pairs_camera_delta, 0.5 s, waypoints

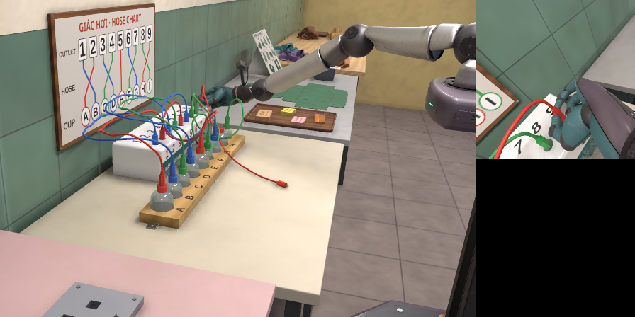R -139 -199 1742, -91 40 -11, -26 -35 90, 1, tips 15 35 106, 19 58 107, 6 46 63, -10 44 56, -22 42 50. Base. Camera 566, 6 -93 -35

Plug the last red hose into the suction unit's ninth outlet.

position x=+1 y=+7 z=+0 rotation rx=-0.7 ry=+0.0 rz=-0.1 grip=-1 thumb thumb_x=+4 thumb_y=+19 thumb_z=-10 index index_x=+4 index_y=-19 index_z=-15 middle middle_x=+0 middle_y=+0 middle_z=+0 ring ring_x=-1 ring_y=+0 ring_z=-1 little little_x=+0 little_y=-1 little_z=+1 | base forward=+0 left=+0 turn_left=+0.0
